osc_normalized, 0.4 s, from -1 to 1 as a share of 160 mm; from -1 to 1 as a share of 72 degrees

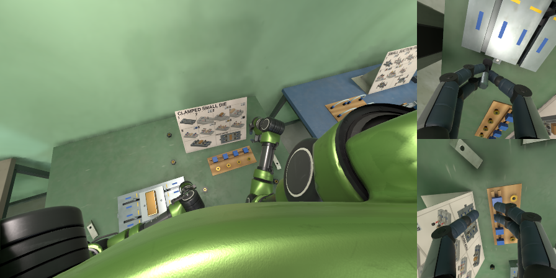R 410 -367 152, 0 0 -100, -100 0 0, 26, tips 0 -22 145, 12 21 147, -12 21 146. L 190 56 98, -5 0 -100, 96 28 -5, 0, tips 0 8 144, 12 -11 146, -12 -3 144. Base. Camera 91 -15 939, 42 -11 -90, -25 -97 0

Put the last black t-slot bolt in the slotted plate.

[0.000, 0.000, 0.000, 0.000, 0.000, 0.000, 0.58, 0.000, 0.000, 0.000, 0.000, 0.000, 0.000, 0.000, 0.000, 0.000, -0.041, -0.035, -0.177, 0.001, -0.001, -0.022, 1.00, 0.000, 0.000, 0.000, 0.000, 0.000, 0.000, 0.000, 0.000, 0.000, 0.000, 0.000, 0.000]
